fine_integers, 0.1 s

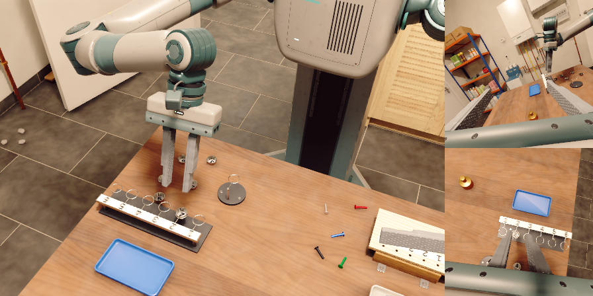R 605 -114 123, 37 5 -93, 15 -99 1, 32. L 676 286 240, 24 -97 -7, -93 -21 -30, 128. Camera 1054 235 785, -62 -34 -71, -48 88 -1
60478,-11417,12328,-30536,-2302,-5911,3184,67574,28556,24018,13093,-13883,15508,12800

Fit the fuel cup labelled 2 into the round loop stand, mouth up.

60679,-9909,10458,-30798,-1784,-5195,3184,67556,28539,24016,13089,-13902,15512,12800
